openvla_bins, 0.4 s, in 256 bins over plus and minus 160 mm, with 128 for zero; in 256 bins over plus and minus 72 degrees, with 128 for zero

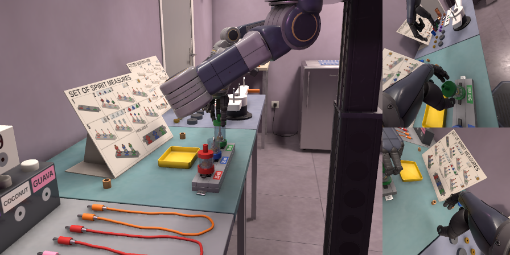R 61 -149 1428, 4 96 28, -94 13 -33, 53, tips 15 13 124, 24 80 125, 6 81 125, -10 40 66, -22 39 59. L 95 -24 1206, 5 96 28, 26 26 -93, 52, tips 15 -13 124, 24 -80 125, 6 -80 125, -10 -40 66, -21 -39 59. Base. Camera 447, -4 -96 -28

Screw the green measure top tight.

128 128 128 128 128 128 141 128 128 128 128 128 128 128 128 128 128 128 128 128 128 128 127 128 128 126 72 112 136 128 128 128 128 128 128 128 128 128 128 128 128 128 128 128 128 128 128
